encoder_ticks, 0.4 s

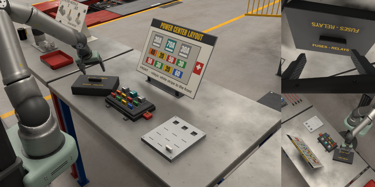R joints -78 29 -70 127 68 31 102, 492 160 123, 41 15 -90, -59 80 -13, 92. Torso joints 521. Base. Camera -341 -796 767, 66 52 -54, 59 -80 -5
1159,2381,1248,3492,2817,2406,3212,92,521,0,0,2048

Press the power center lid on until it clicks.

1190,2405,1277,3488,2887,2423,3315,92,521,0,0,2048
